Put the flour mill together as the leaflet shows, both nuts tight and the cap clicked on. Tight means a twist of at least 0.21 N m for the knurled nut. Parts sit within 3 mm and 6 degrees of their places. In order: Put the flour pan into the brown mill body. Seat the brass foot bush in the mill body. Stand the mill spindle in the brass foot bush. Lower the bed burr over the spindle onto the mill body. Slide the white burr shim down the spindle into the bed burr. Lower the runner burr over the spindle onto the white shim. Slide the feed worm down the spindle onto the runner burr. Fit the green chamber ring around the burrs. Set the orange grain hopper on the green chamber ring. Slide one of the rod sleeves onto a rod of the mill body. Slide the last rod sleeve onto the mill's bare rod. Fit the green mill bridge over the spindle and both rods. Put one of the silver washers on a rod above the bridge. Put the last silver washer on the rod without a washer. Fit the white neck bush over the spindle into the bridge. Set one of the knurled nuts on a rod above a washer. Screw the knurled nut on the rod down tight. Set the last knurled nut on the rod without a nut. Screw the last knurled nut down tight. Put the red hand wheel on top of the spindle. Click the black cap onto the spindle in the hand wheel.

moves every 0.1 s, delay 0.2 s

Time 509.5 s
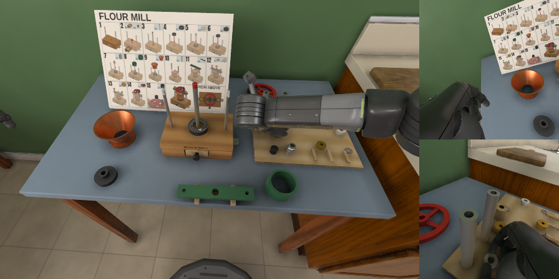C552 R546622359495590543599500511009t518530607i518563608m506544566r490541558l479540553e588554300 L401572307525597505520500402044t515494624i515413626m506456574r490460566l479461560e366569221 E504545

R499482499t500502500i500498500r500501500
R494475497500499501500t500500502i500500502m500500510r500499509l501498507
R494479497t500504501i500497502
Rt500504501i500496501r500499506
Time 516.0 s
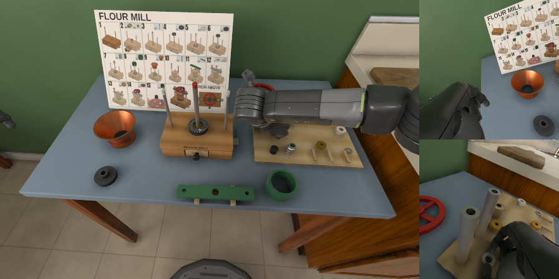C552 R546620356496594534599500511009t518529607i518563609m506544565r490542558l478541553e587552300 L401572307525597505520500402044t515494624i515413626m506456574r490460566l479461560e365569221 E504545

R492477491500498501500m500500502r500499502l500499501
R484471485500497500500l501499502
R477467480501496500500e490470502
R473467476500496500500e484459502
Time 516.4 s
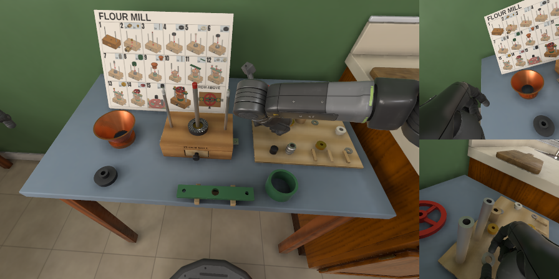C552 R544614354495594534599501513010t518529607i518563608m506544567r490541559l478541553e588550300 L401572307525597505520500402044t515494624i515413626m506456574r490460566l479461560e365569221 E504545

R472465475500495500500e480450500
R472467474499495500500e480455498
R472466475500495500500e478455496
R472467476500496500500t499502499i500495498l500500499e478463495
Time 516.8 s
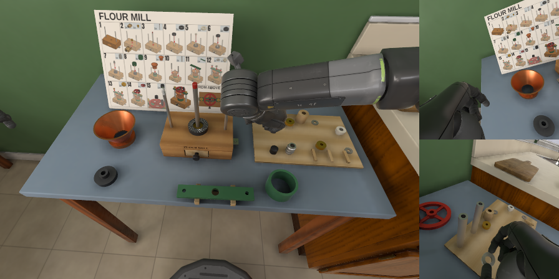C552 R534602345493594534598500518010t518529607i518563608m506544567r490541560l479540555e583537300 L401572307525597505520500402044t515494624i515413626m506456574r490460566l479461560e366569221 E504545

R471466479500496500500t499503498m500500499r500501499
R470468483499495500500t499501498i500496498
R469466487499495500500
R468467492500495500500t499501499m500500501r500499501l500500501e474478495
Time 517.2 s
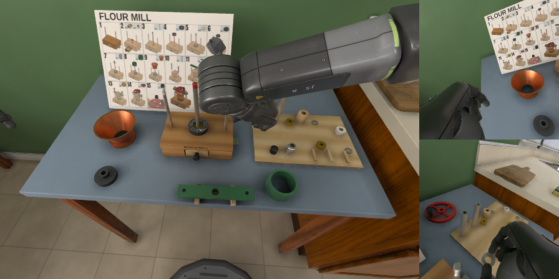C552 R523590337492594534597500524009t518529607i518563608m506544567r490542559l479540554e575522299 L401572307525597505520500402044t515494624i515413626m506456574r490460566l479461560e366569221 E504545

R466466495500495500500t500502500i500498500e470472491
R464465499500495501500e469473490
R470471500500496501500t501504501i500497501m500500507r500499506l501499505
R483483501t500504501i500496501
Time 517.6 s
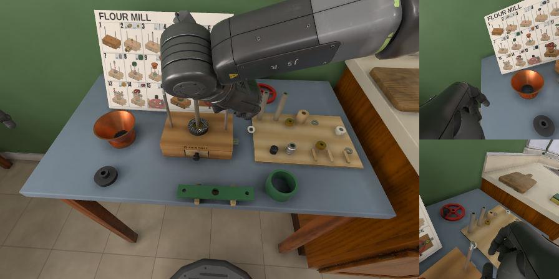C552 R510577334490594533595500530006t517531606i518559607m506544567r490541560l478540554e566514297 L401572307525597505520500402044t515494624i515413626m506456574r490460566l479461560e366569221 E504545

Rt500504500i500496500
Rt500504500i500495500
Ri500495500
Rt500503500i500497500
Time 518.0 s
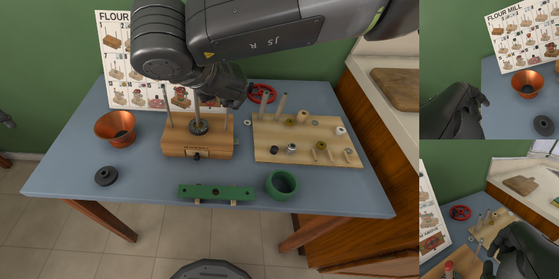C552 R504572334488594532594500533000t517536606i519554608m506544574r490540566l479539559e560510295 L401572307525597505520500402044t515494624i515413626m506456574r490460566l479461560e366569221 E504545

R500499499t500503500 Lt500501500i500498500
Rt500504500 Lt500505501i500493501
Rt500505500 Lt500512500i500486499
Rt500501499i500498499 Lt500516499i500485498
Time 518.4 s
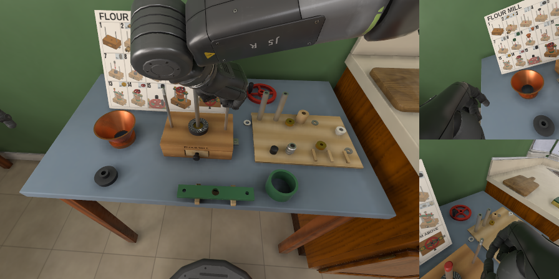C552 R504572334488594532594501533000t517539607i519552608m507544574r490540566l479539559e560510295 L401572307525597505520500402045t515494624i515412626m506456574r490460566l479461560e366569221 E504545

Rt501502498i501496498m500500498r500500498l500500499 Lt501513498i501489498
Rm500500497r500500497l500500497
Rm500500497r500500497
Rm500500497r500500497l500500498
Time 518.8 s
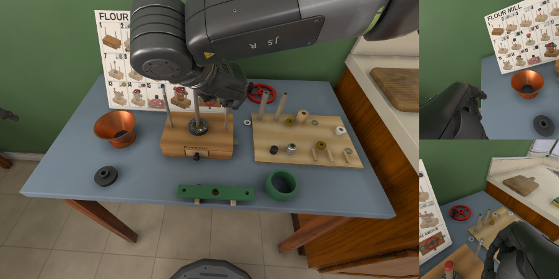C552 R504572334488594532594501533000t517540606i519551608m507544573r490540565l479539559e560510295 L401572307525597505520500402071t515511623i515395624m506456574r490460566l479461560e366569221 E504545

Rm500500497r500501498l500501498
Rt500502499r500501498
hold
Ri500498499
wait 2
